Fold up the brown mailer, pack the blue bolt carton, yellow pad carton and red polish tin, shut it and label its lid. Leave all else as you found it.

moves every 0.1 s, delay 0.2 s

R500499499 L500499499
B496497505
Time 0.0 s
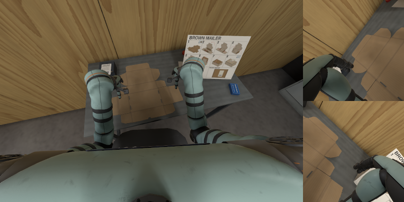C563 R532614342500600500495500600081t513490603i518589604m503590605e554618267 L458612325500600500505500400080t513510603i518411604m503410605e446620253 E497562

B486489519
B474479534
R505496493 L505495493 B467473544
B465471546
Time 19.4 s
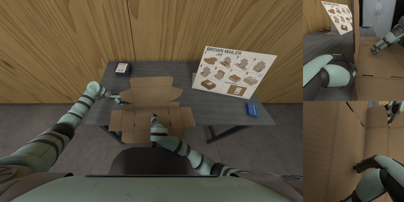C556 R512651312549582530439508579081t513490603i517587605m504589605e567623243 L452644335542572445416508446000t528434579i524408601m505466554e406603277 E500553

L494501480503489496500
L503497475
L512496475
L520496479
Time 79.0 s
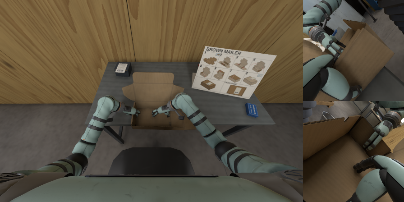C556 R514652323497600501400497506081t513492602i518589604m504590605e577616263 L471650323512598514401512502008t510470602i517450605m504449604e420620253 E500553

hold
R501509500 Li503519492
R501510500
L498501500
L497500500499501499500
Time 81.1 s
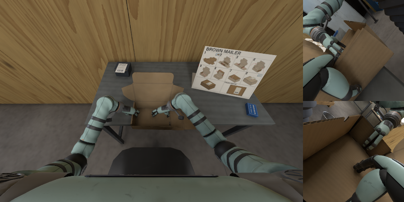C556 R514652323497600501400497506081t514492602i518589604m504590605e577616264 L470650323514598514401514502007t510468603i523449606m502448604e419620253 E500553

hold
L497500499507500500500t503488495i495515494m501509496
L498500499514499500500t503493497i496512495m501507496
Rm496493502 L499500499517498500500t503496499i497511496m501506497
L499501500516498501500t503497500i499510497m501505498
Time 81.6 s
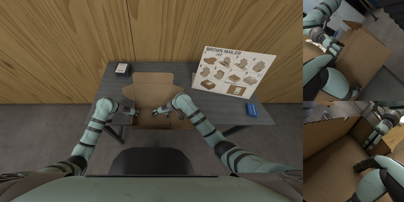C556 R514652323497600501400497506081t514492602i518589604m504590606e577616264 L470650323514596524401514503008t510469603i519448605m503447604e421621248 E500553

L499502501512498501500t502497499i499508497e501503482
Rm497492501 L498505502508499500500t502497499i499507498m500503499
Rm498492501 L498508502505500500500t501497499i499506498
L497510503504500500500t501497499i499504498m500502499
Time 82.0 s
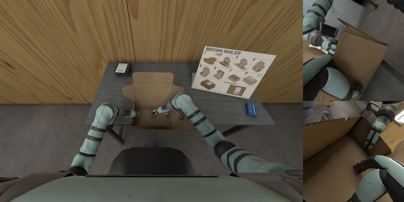C556 R514652323497600501400497506081t513492602i518589604m503590605e577616265 L471650324512590541401512503010t511472603i519450605m503449604e423623241 E500553

L497513503t502496499i499504499m500500501
R501510501 L497516503503500500500m500499501
Rm499492502 Lt502496499
hold
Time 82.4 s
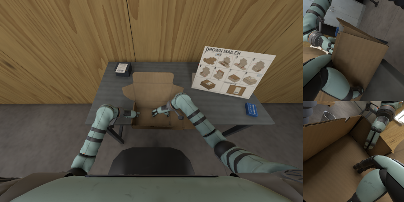C556 R514652324498600501400498506081t512492602i518589604m502590605e577616265 L471650325512590542401512502010t512472603i518450605m503448605e423623242 E500553

Rm500492502 L497516503t501497499
hold
Lt501496499m500501500
Rm501492503
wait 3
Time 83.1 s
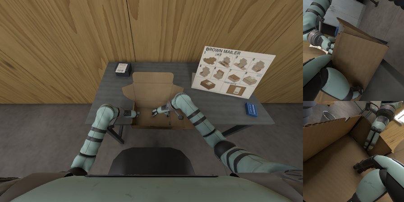C556 R514652324498600501400498507081t512492602i518589604m503590605e577616265 L471650324511590542401512502011t512473603i518450605m503448605e423623242 E500553

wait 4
Rm501491502
hold
hold
hold
Rm501491501 L496516503504501498500
L496516503504501496500
hold
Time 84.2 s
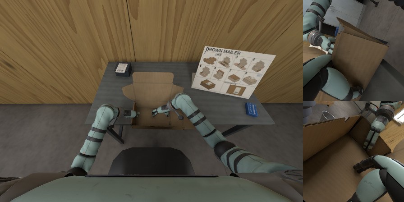C556 R514652324497600501400497507081t512492602i518589604m503590605e576616265 L471650324513590542401513502011t512473603i518450605m503448605e423623242 E500553

hold
hold
hold
Rm501490502
hold
hold
Rm502490503
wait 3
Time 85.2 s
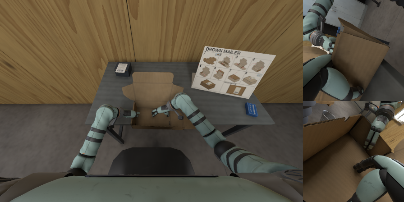C556 R514652324498600501400498507081t512492602i518589604m503590605e576616265 L471650324513590542401514501011t511473603i518451605m503449605e422623241 E500553

L496516503504501498500
Rm501489502
hold
hold
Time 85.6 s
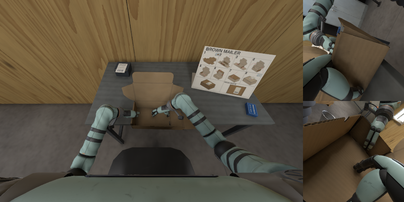C556 R514652324497600501400497507081t512492602i518589604m503590605e576616265 L471650324513590542401515501011t511473603i518451605m503449605e423623241 E500553

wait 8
Rm501488502
hold
hold
hold
hold
hold
hold
L496512503503502500500
L496508502502502502500
L497504502501502502500
L498501502499502502500
R502511500 L499500502495502502500
